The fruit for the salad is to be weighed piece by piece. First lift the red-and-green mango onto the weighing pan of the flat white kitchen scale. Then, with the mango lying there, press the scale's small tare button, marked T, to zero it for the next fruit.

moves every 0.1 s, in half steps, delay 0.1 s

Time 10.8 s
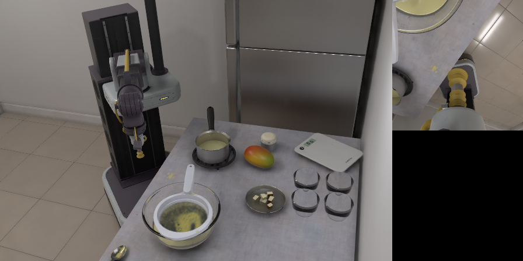C534 R438697512500600500409500458040e434655536

hold
R507502504
R520504511
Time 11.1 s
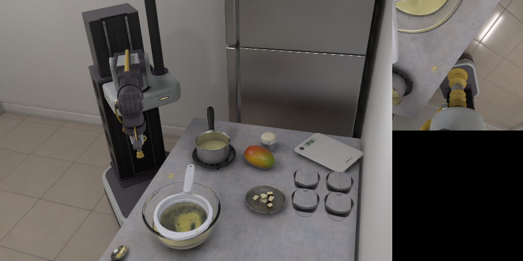C534 R438697512500600500409500458040e434655536

R543508523
R566510536
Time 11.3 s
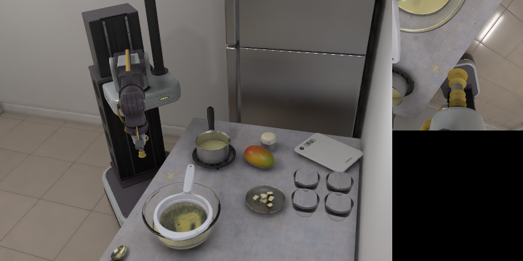C534 R439697513500600500409500458040e435655537

R585514547
R596516553
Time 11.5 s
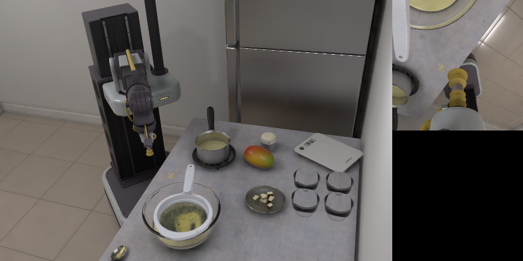C534 R445698516500600500409500458040e440656540

R602518556
R603518557
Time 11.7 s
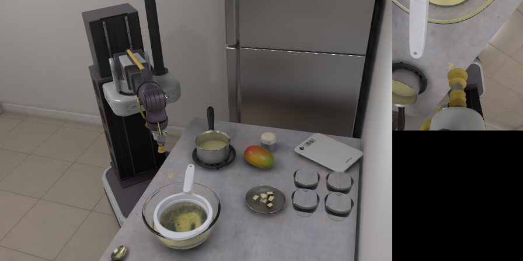C534 R457700522500600500409500458040e448657545

R603516557
R603516557
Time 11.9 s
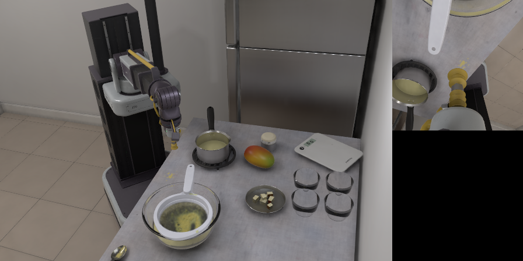C534 R467702528500600500409500458040e456659550

R603516557
R603518557
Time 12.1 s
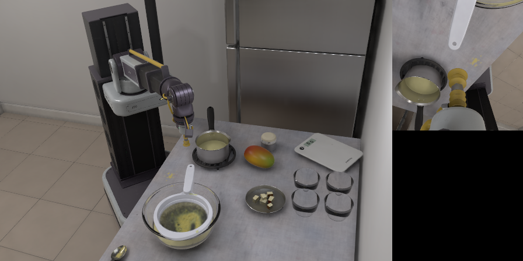C534 R477703534500600500409500458040e465660555

R603518557
R603518557
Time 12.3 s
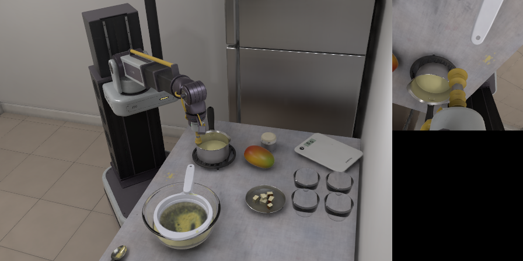C534 R487705539500600500409500458040e473662560

R603518557
R603518557
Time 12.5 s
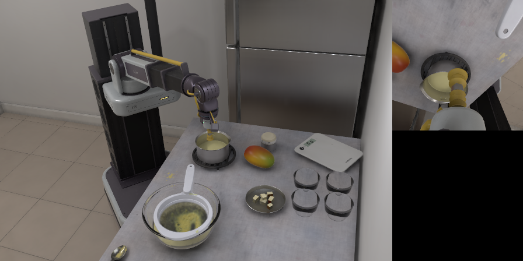C534 R497707545500600500409500458040e482663564

R605516555
R605516555
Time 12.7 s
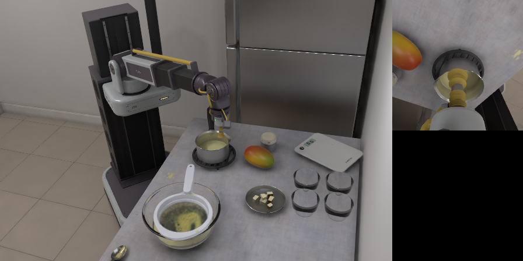C534 R507709550500600500409500458040e491665569

R602522556
R600528554
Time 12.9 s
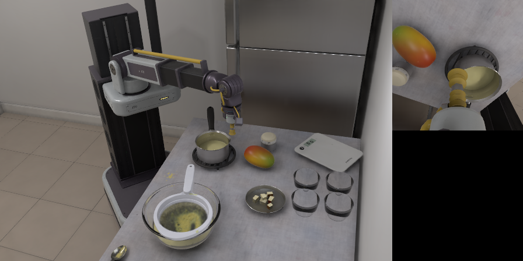C534 R517710556500600500409500458040e500666574

R593540551
R584552546
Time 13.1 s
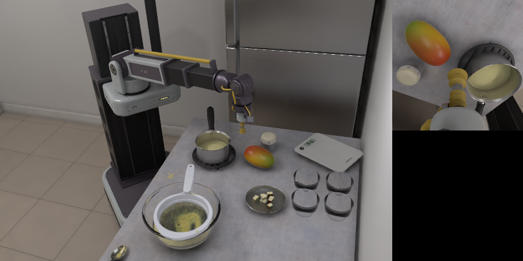C534 R525712560500600500409500458040e508668578

R564562535
R546562525
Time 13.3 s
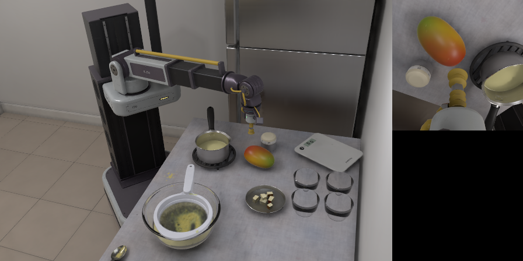C534 R535719565500600500409500458040e516672582

R527550514
R515536510
